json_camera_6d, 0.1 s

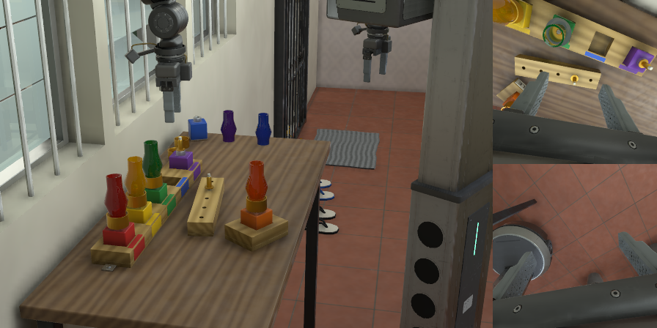R 415 -290 2279, 1 93 36, 56 -31 77, 110. L -167 -118 1601, 1 93 36, 10 -36 93, 67. Base. Camera 1511, -1 -93 -37
{"right": {"position": [0.415, -0.290, 2.279], "rotation": [-0.828, -0.200, 0.524, 0.561, -0.305, 0.770], "gripper": 0.110}, "left": {"position": [-0.167, -0.118, 1.601], "rotation": [-0.995, -0.028, 0.092, 0.096, -0.363, 0.927], "gripper": 0.067}, "base": [0.000, 0.000, 0.000]}

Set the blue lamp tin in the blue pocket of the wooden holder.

{"right": {"position": [0.415, -0.290, 2.278], "rotation": [-0.828, -0.200, 0.525, 0.561, -0.306, 0.769], "gripper": 0.110}, "left": {"position": [-0.167, -0.118, 1.601], "rotation": [-0.995, -0.028, 0.092, 0.096, -0.364, 0.927], "gripper": 0.067}, "base": [0.000, 0.000, 0.090]}
